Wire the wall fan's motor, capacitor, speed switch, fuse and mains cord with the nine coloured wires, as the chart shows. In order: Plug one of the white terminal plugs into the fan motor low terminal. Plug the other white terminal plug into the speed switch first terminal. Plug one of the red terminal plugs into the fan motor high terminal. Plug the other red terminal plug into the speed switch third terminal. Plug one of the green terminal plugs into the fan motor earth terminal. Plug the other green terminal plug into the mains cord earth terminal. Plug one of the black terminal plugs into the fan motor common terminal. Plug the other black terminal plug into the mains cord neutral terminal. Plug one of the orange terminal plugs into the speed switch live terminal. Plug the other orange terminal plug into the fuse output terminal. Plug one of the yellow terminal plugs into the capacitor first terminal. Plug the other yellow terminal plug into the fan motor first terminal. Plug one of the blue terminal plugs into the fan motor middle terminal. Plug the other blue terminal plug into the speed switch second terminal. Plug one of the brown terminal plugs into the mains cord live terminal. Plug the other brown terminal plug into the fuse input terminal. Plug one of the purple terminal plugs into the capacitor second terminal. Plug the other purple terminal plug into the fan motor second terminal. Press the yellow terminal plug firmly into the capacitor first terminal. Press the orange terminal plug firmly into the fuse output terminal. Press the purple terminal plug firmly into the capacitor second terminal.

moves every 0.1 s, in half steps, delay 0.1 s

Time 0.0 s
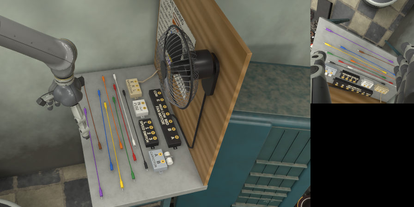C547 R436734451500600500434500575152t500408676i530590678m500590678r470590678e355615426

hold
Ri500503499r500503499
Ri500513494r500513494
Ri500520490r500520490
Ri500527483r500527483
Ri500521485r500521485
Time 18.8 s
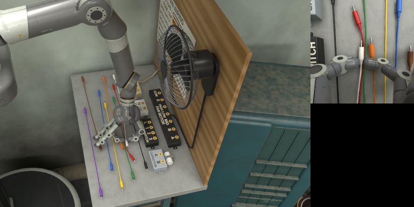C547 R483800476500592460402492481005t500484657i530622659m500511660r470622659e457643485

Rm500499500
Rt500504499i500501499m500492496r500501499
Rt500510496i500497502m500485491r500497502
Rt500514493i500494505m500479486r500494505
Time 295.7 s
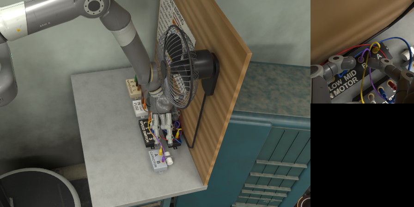C547 R534782491547586483466500406021t500475657i530625657m500520660r470625657e454637488

R474454496t500502500
R454456494r500502498
R432462492
R419466488r500504496e472440495
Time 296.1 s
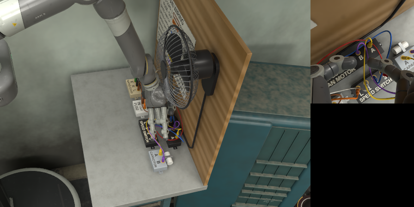C547 R524773490547586483466501406019t500477657i530625657m500520660r470622659e449625490

R413468484r500505495e476442482
R409470481r500507493e476446482
R403470485496502500500r500508492e473452489
R394474490490502495500r500512489e471462509
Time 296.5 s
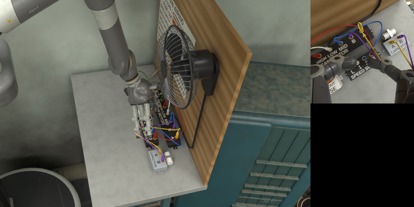C547 R508766487551585487470503405019t500477657i530625657m500520660r470606671e445613481

R384480497481500488500r500520482e472478546
R378484515473492485500r500532474
R372488540471484485500r500546465
R488492503500500498500m500501500r500557458e500500500 B500500500
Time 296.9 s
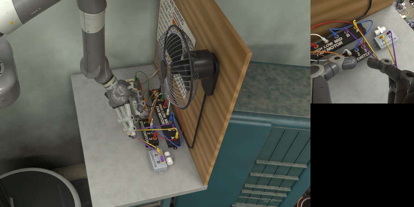C547 R492764484568572485477501403019t500477657i530625657m500520660r470577685e446615485

Rr500560457e497480470
Rr500554459
Rr500543464
Rr500539466
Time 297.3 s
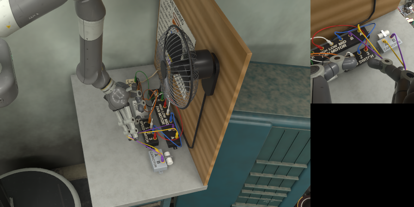C547 R498763484568573492478510403020t500477657i530625657m500521660r470599676e448615475

Rr500537467
R478496494r500535468
R480498496r500534468
R482498500r500534469
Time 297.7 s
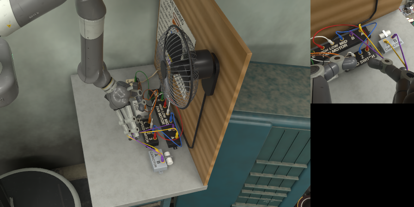C547 R498764484567574492479510403020t500477657i530625657m500521660r470602674e448615475

R482498498r500533470
R482498494r500531471
R483500492r500530472
Rr500529472
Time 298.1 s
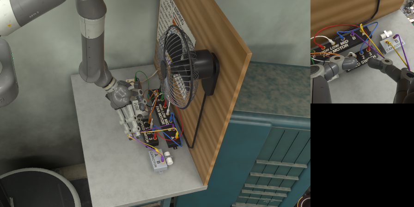C547 R499764486567574493479509403020t500477657i530625657m500521660r470606672e448615476

R483500490r500528473
R485500489r500528473
Rr500527473
R481498488r500527474
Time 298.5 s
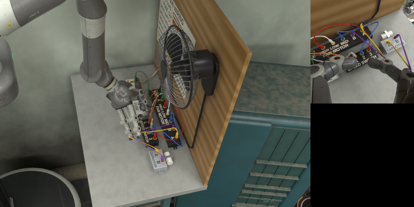C547 R499764486567574492479508403020t500477657i530625657m500521660r470608670e448615476

Rr500526474
R485496489r500526474
R491492489r500526474
R499488490r500526474
R509484491r500525474
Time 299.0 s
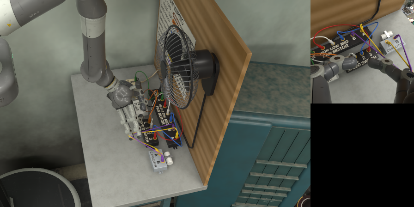C547 R500764486566574492479508403020t500477657i530625657m500521660r470609669e447614476

R517480492r500524475
R523478492r500522477
R525478490r500521478
R525480490r500519479
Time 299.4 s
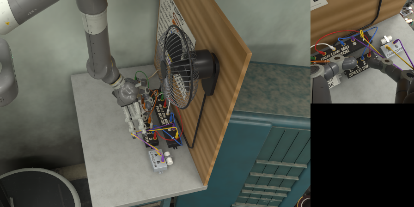C547 R506760486565575490477508403020t500477657i530625657m500521660r470616665e445611476

R529478493r500518480
R529478495r500518479
R527480494r500518479
R521484494r500518479
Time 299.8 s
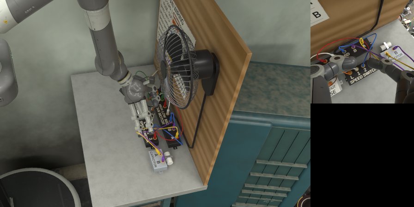C547 R513757485565575489475507404020t500477657i530625657m500521660r470620661e444610476

R513488493r500517479
R503492494r500516480
Rr500515481
R499494494r500515481
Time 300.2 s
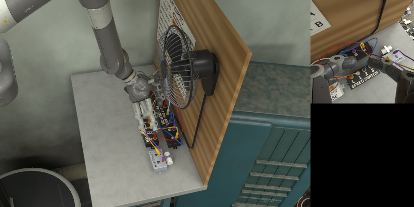C547 R516755485565575489474508404020t500477657i530625657m500521660r470623658e444609476

Rr500515481
R496492496491504505500r500515481
R496488500497504506500r500515481
R497484506501502506500r500515481
R497478508501502508500r500514482
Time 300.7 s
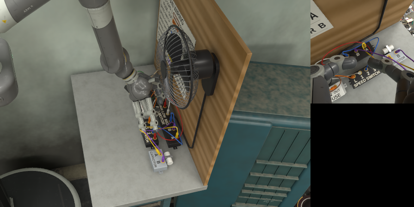C547 R516754487564577492474512404020t500477657i530625657m500521660r470624658e443608474

R497476514503504508500r500514482
R496474518503504508500r500514482
R494474518501504508500r500514482
R494474518501504508500r500514482
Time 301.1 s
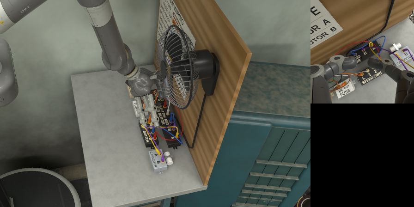C547 R517749491563578501474521406020t500477657i530625657m500521660r470623658e442604468

R491476515501504510500r500514481
R489480513499504512500r500514482
R487486511495502512500r500514482
Rr500514482
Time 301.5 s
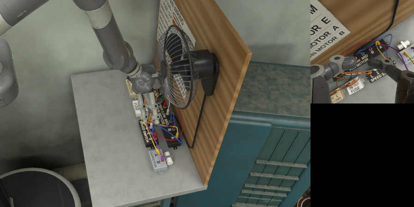C547 R518746494562578509472532409020t500477657i530625657m500521660r470624657e441603459

R486496501r500514482
Rr500513483
Rr500513483
Rr500512483
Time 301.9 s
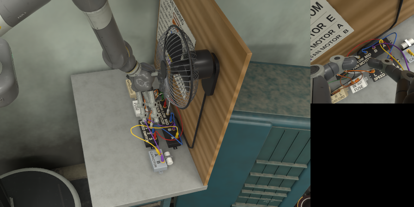C547 R517746496562578510472533410020t500477657i530625657m500521660r470626656e442603459

Rr500512483
R493494491r500496504
Rr500488510
Rr500488510
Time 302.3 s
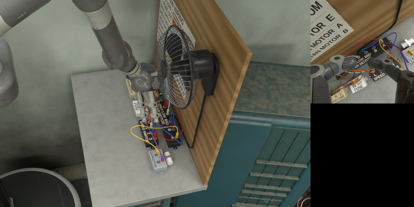C547 R517746496562578510473533409020t500477657i530625657m500521660r470617664e442603459

R493494491r500489507
Rr500489507
Rr500487507
Rr500486507
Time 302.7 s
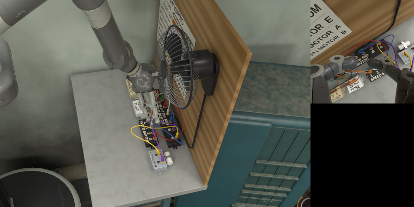C547 R517746494561579508475529408020t500477657i530625657m500521660r470604673e441602461

hold
Rr500489505
Rr500489505
Rr500489505
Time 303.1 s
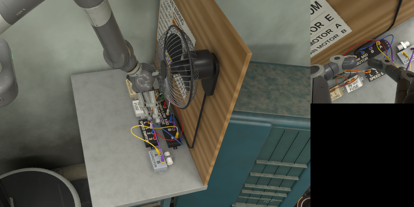C547 R517746494560579507475528407020t500477657i530625657m500521660r470597676e440602462

hold
hold
hold
hold
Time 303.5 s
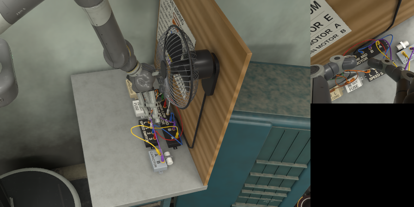C547 R517746494560580507475527407020t500477657i530625657m500521660r470595677e440602463

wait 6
Rm500494502r500506496
Rm500502503r500511494
Rm500512504r500512493
Rm500512504r500508495
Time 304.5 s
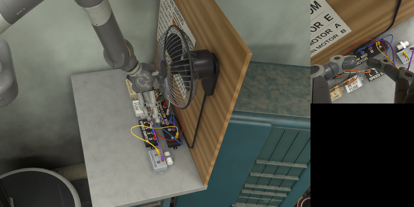C547 R517746494560579507475527407019t500477657i530625657m500520662r470604672e440602463

Rm500512504r500505497
Rm500512503
Rm500513503
Rm500513502
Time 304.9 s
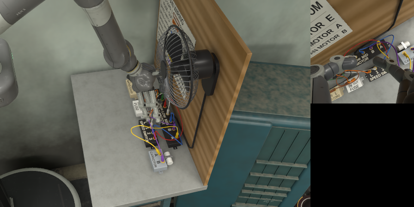C547 R517746494561579508476528407036t500477657i530625657m500536667r470609669e441602462

Rt500500501m500513502
Rm500513501
Rm500512501
Rm500509501
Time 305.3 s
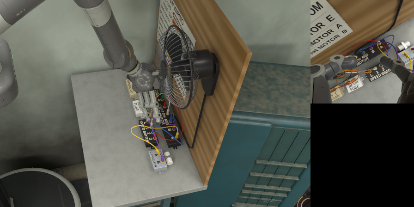C547 R517746494561579508476528407052t500477658i530625657m500552670r470609669e441602462

Rm500507501
Rm500506501
R490500499t500500499m500505501
R492504495m500504501
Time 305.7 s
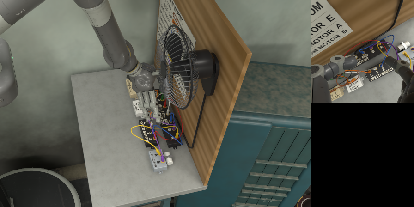C547 R517746494561579508476528407061t500477659i530625657m500562671r470609669e441602462

R495508489m500504501
R498512484m500504501
R502516480m500504501
R506516478m500504501
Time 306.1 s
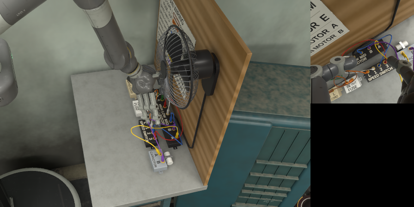C547 R517748491560580506474526407066t500477658i530625657m500566672r470610669e442604462

R508516479m500504501
R508518479m500504501
R508516481m500504501
R507508487m500504501
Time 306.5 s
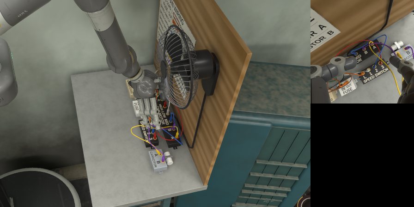C547 R519752487558581503472524407071t500477658i530625657m500572674r470611668e444606462

R505502492m500505501
Rm500505501
R500500500m500505500
Rm500505500
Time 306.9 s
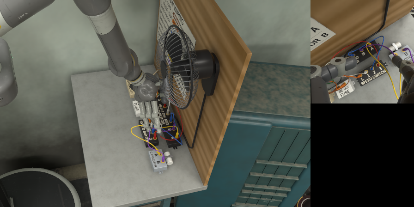C547 R520753486558581503471524407079t500477658i530625657m500580675r470611668e444607461

Rm500495504r500496502
Rm500497503r500486508
Rm500509498r500490506
Rm500514496r500490505
Rm500514495
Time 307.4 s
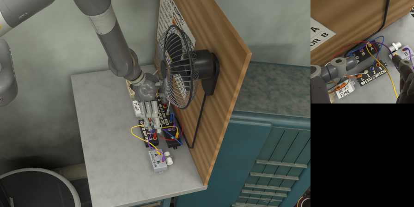C547 R520753486558581503471524407083t500477658i530625657m500583676r470600674e444607461

Rm500510497r500496501
Rm500508498r500496501
Rm500506498r500495501
Rm500506498r500494502
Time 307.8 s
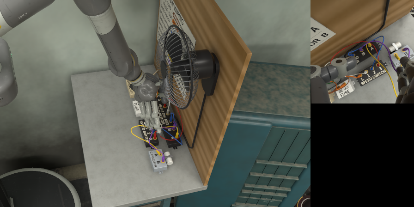C547 R520753486558581503471524407096t500477658i530625657m500597672r470594676e444607461

Rm500506498r500494502
Rm500505498r500494501
Rm500505498r500495501
Rm500505498r500495501
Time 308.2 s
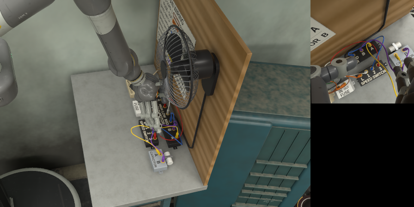C547 R520753486558581503471524407102t500478658i530625657m500603670r470586678e444607461

Rr500495501
Rm500504498
Rm500504498r500496500
R505498490506508501500m500504498r500496500
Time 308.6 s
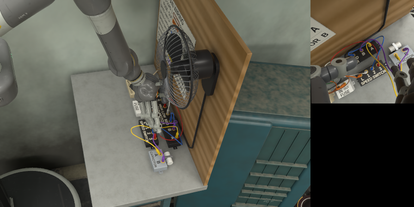C547 R520752486558581503471524407108t500478658i530625657m500609667r470581679e444607461

R514496475512516501500m500504498r500496500
R519494464516522501500m500504498r500495500
R520494460518524502500m500504498r500495500
R522496458518524500500m500504498r500495500
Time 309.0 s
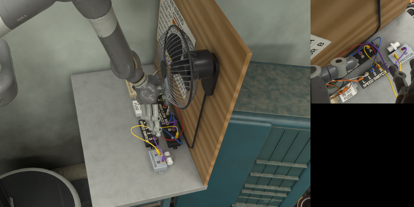C547 R523752480558582503459532414113t500478658i530625657m500614664r470575679e444607454

R522498454516524500500m500504497r500495500
R523502452516522501500m500504497r500495500
R523504448518522500500m500504497r500495499
R523506448518522500500
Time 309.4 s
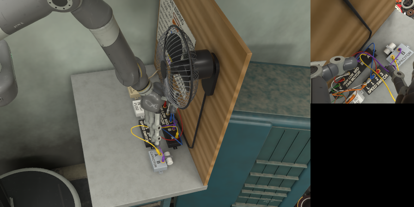C547 R528752470558582503445542428118t500477658i530625657m500619661r470569679e445610443

R521508446516524501500
R521510448516524500500
R519514450518522500500
R519514446518522500500
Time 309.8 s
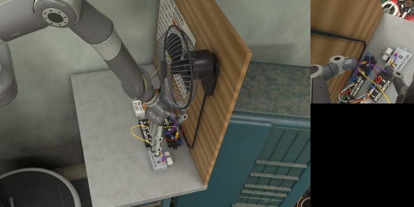C547 R532754458558581503433550445121t500477658i530625657m500621660r470567678e445614432

R517516447516524501500
R514516453516524500500
R510518457516524500500
R508516455516522500500
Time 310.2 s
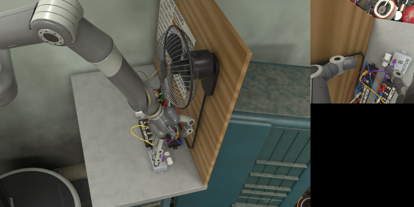C547 R536757447558581503424555466121t500477658i530625657m500621660r470567678e445620422

R508516461518522502500
R506510474512516501500
R501504492
R500500498
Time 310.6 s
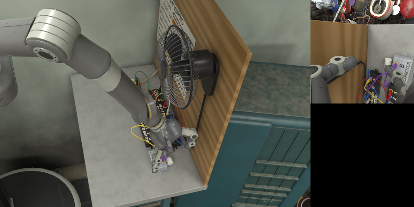C547 R538760440558582503420557482121t500478657i530625657m500621660r470567678e444624417

hold
hold
hold
R498498498
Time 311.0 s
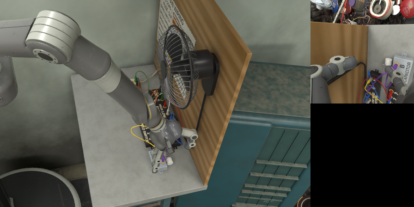C547 R538760440558581503420557482121t500478658i530625657m500621660r470567678e444624416

R499498494
R499496490
R497496488
R495496486
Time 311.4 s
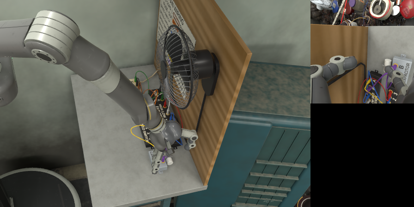C547 R537760438558581503420557482121t500477658i530625657m500621660r470567678e443623415

R498496484
R498496484500500500500
R498496484
R496496484
